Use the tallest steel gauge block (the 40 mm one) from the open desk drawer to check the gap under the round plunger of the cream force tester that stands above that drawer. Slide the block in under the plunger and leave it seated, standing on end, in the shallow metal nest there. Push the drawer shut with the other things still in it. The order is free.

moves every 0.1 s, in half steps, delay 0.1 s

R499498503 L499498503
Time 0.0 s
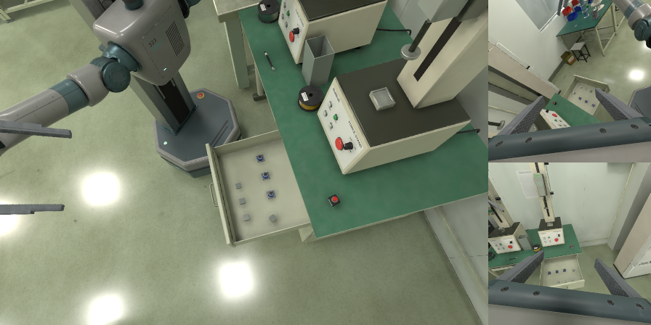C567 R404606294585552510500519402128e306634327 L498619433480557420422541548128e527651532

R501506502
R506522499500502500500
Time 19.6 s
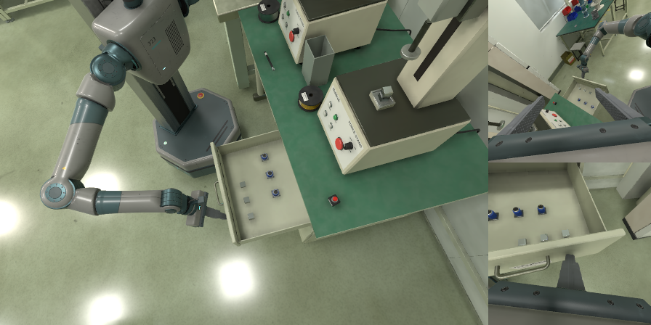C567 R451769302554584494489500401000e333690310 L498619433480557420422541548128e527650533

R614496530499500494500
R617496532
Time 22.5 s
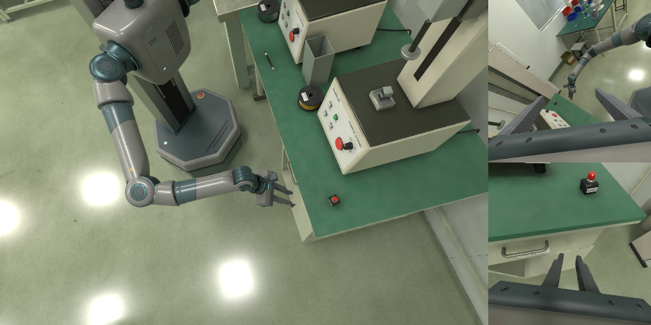C567 R514764317561579493488500401040e389707315 L498619433480557420422541548128e527650533

R424450483502498508540
R444460489501500506540
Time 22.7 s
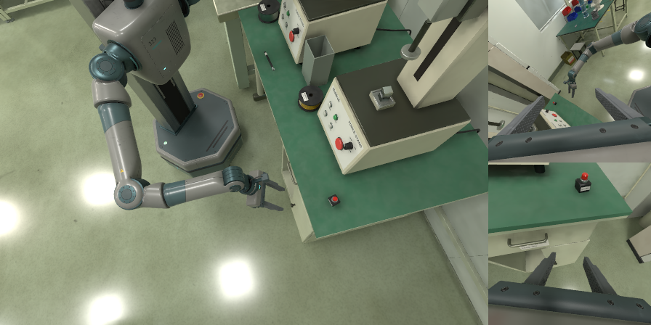C567 R506759316559580493489499401080e382704312 L498619433480557420422541548128e527650533

R460472492501500506540
R477486497502500503519
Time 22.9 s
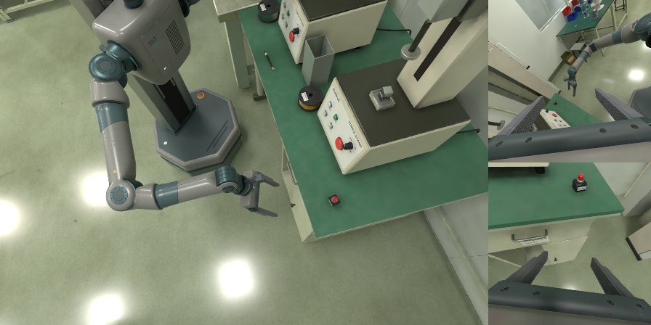C567 R501755314558581493489500401120e378701310 L498619433480557420422541548128e527650533

R488494500501500502500
R496498500
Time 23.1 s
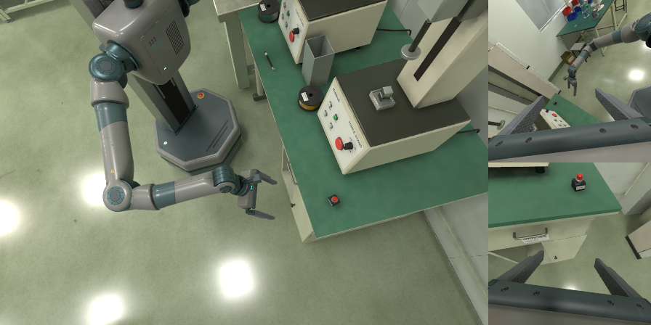C567 R499754314557582494489500401128e376700309 L498619433480557420422541548128e527650533

hold
hold
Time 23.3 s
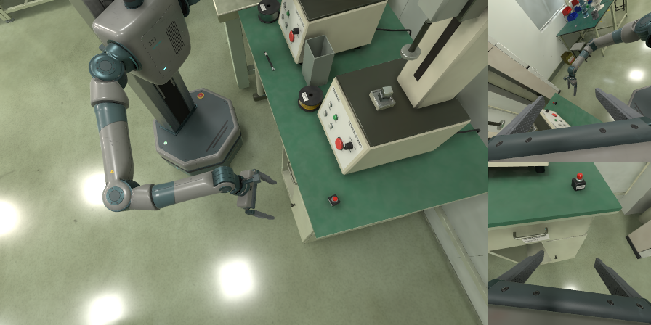C567 R499754314557582493489500401128e376700309 L498619433480557420422541548128e527650533

hold
L498498501
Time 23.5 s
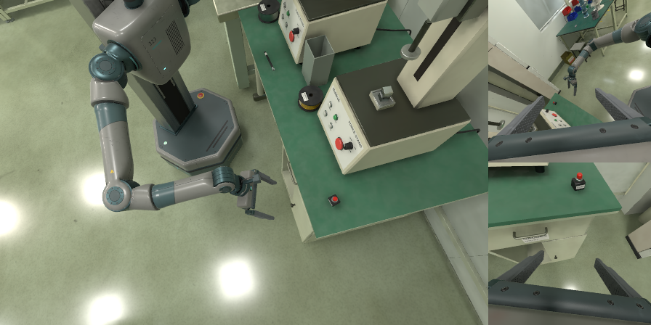C567 R499754314557582493489500401128e376700309 L498619433480557420422541548128e527650533

hold
R498498501
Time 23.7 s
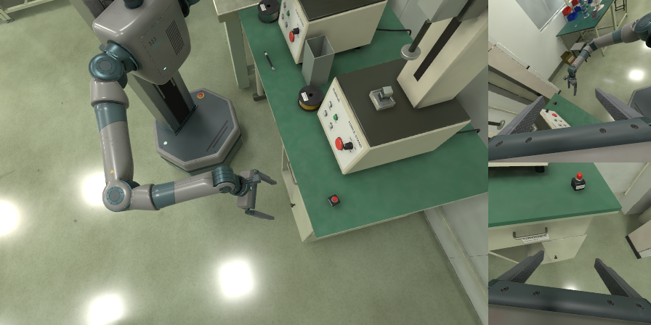C567 R499754314557582493489500401128e376700309 L498619433480557420422541548128e527650533

hold
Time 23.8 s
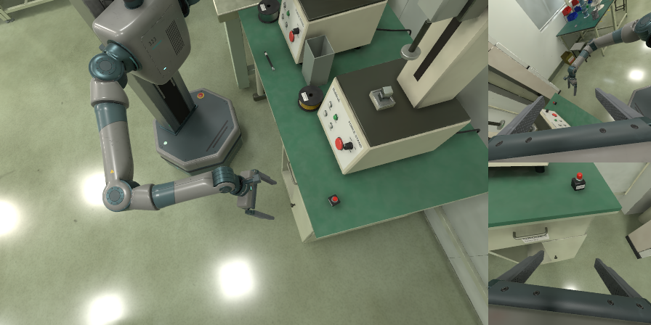C567 R499754314557582494489500401128e376700309 L499619433480557420422541548128e527650533

hold
hold
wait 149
done
